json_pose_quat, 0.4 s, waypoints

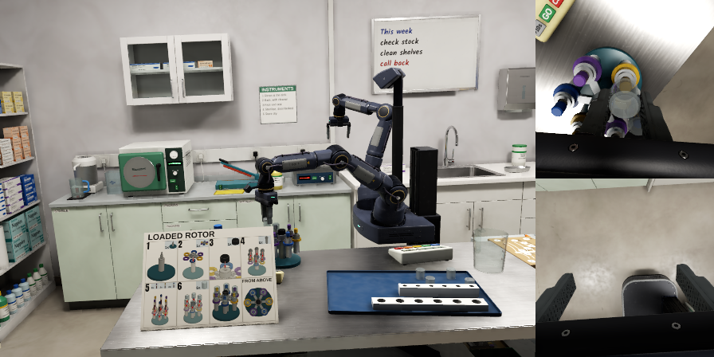R 170 -494 423, 1 -28 -96, -100 -4 0, 110. L 633 382 184, 0 0 -100, 46 -89 0, 31. Base. Camera 662 2105 690, -2 -98 -19, -100 3 -4
{"right": {"position": [0.170, -0.494, 0.423], "rotation": [0.098, 0.713, -0.687, 0.099], "gripper": 0.110}, "left": {"position": [0.633, 0.382, 0.184], "rotation": [0.001, -0.971, -0.238, -0.002], "gripper": 0.031}, "base": [0.000, 0.000, 0.000]}

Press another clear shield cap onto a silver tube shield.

{"left": {"position": [0.633, 0.381, 0.164], "gripper": 0.000}}
